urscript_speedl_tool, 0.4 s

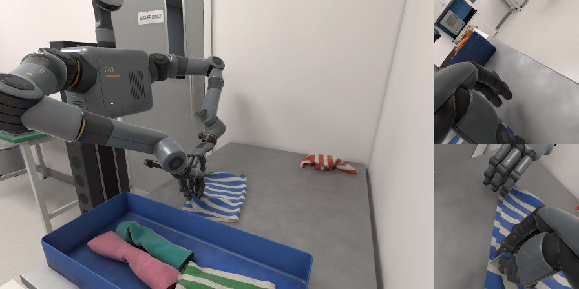R -94 433 716, 2 100 2, 45 -3 89, 0, tips 17 44 121, 24 58 124, 6 58 124, -13 53 121. L -88 436 900, -2 97 -25, 64 20 75, 56, tips 17 -11 124, 27 -83 125, 6 -83 125, -16 -83 121. Base. Camera 1260, 0 32 95, 100 0 0

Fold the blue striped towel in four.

speedl(in_tool([-0.006, -0.013, -0.036, -0.02, 0.01, -0.19]), a=5) # right
rq_move(255) # right
set_thumb([0.000, 0.000, 0.000]) # right
set_index([0.000, 0.000, 0.000]) # right
set_middle([0.000, 0.000, 0.000]) # right
set_ring([0.000, 0.000, 0.000]) # right
speedl(in_tool([0.000, 0.000, 0.000, 0.00, 0.00, 0.00]), a=5) # left
rq_move(103) # left
set_thumb([0.000, 0.000, 0.000]) # left
set_index([0.000, 0.000, 0.000]) # left
set_middle([0.000, 0.000, 0.000]) # left
set_ring([0.000, 0.000, 0.000]) # left
set_base([0.000, 0.000, 0.000])
